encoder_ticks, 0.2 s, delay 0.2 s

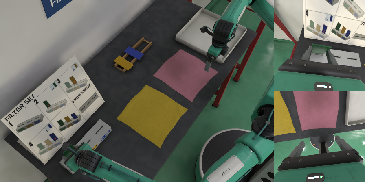R joints 103 21 -80 116 -73 97 -83, 421 -9 206, 0 0 -100, 0 -100 0, 110. L joints 73 76 -70 67 97 -48 -16, 692 718 109, 71 -2 -70, -3 -100 1, 50. Torso joints 564. Base. Camera 192 919 1267, 33 -45 -83, -81 -59 0
3220,2291,1134,3366,1218,3156,1100,110,2882,2916,1254,2806,3147,1502,1863,50,564,0,0,2048

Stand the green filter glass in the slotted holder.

3219,2288,1133,3361,1217,3156,1098,110,2852,2908,1254,2790,3167,1532,1841,40,564,0,0,2048
